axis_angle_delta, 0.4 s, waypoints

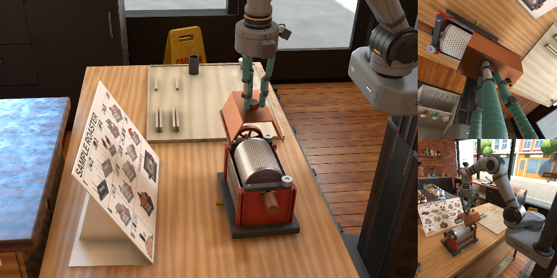R 503 201 274, -1 0 -100, 95 -31 -1, 30. Base. Camera 741 1293 877, -10 -83 -54, -99 11 2

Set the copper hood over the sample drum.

position: -0.9 8.2 -1.6; rotation: 0.56 -0.70 0.44 0.4; gripper: 2.1
base: 0.0 0.0 0.0
